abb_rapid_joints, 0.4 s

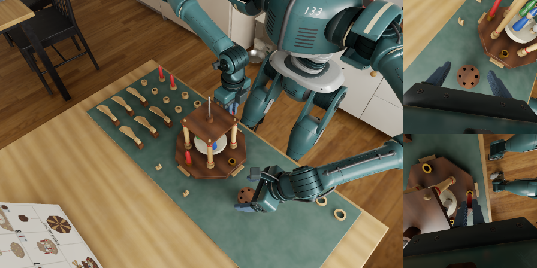R joints 109 12 -110 104 -75 71 -5, 382 5 117, 0 0 -100, -100 -1 0, 12. L joints 87 55 -102 87 120 -47 -52, 541 211 69, 21 -59 -78, -94 -35 1, 85. Torso joints 399. Base. Camera 864 421 833, -39 -46 -79, -72 69 -5
T_ROB_R: MoveAbsJ [109.0,12.4,-109.7,103.9,-74.9,71.4,-4.6], vmax, fine, tool0;
T_ROB_R: g_MoveTo 12.4;
T_ROB_L: MoveAbsJ [86.9,55.2,-102.2,87.5,120.1,-47.5,-52.5], vmax, fine, tool0;
T_ROB_L: g_MoveTo 85.4;
Set_torso [399.0];
Set_base [0.0,0.0,0.0];

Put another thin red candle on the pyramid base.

T_ROB_R: MoveAbsJ [108.6,12.3,-110.1,104.1,-75.5,71.0,-4.4], vmax, fine, tool0;
T_ROB_R: g_MoveTo 0.3;
